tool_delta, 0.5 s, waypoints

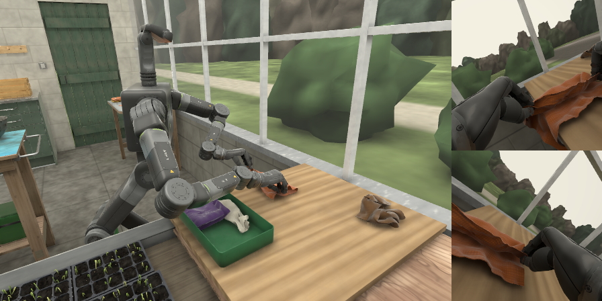R 207 570 1003, 49 84 23, 77 -54 35, 0, tips 15 39 125, 22 51 126, 4 47 126, -12 47 122, -28 49 109. L 92 549 1190, 60 79 -10, -77 54 -34, 0, tips 14 -36 125, 22 -49 125, 4 -49 125, -13 -47 121, -28 -49 110. Base. Camera 1379, -1 36 93, 100 4 0

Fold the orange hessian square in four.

R500497504t502514496i499492497m500496498r500500500l500500500 L500500500t502487495i499508497m500502499r500500500l500500500 B500500500
